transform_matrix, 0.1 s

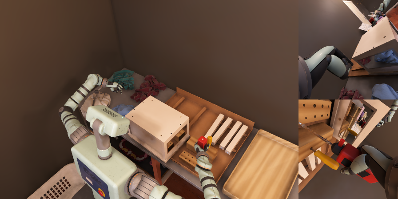R 535 -262 211, 96 -5 -28, 6 100 0, 13, tips 10 20 106, 19 51 100, 4 40 97. L 496 390 301, 27 -38 -88, -51 73 -47, 0, tips 18 -37 67, 15 -40 104, 5 -37 62. Base. Camera -223 -627 1373, 50 52 -69, 65 -75 -9
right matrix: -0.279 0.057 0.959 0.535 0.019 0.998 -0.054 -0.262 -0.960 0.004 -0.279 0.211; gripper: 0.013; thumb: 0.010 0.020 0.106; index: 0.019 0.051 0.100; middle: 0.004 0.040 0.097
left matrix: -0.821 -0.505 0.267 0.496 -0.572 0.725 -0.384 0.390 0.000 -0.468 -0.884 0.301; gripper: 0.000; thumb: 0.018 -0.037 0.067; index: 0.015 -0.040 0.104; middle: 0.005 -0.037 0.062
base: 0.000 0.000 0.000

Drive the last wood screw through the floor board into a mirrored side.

right matrix: -0.282 0.057 0.958 0.535 0.020 0.998 -0.053 -0.262 -0.959 0.004 -0.282 0.213; gripper: 0.000; thumb: 0.012 0.042 0.102; index: 0.016 0.029 0.089; middle: 0.004 0.027 0.088
left matrix: -0.821 -0.504 0.267 0.496 -0.570 0.726 -0.384 0.390 0.000 -0.467 -0.884 0.301; index: 0.015 -0.039 0.105; middle: 0.004 -0.036 0.062
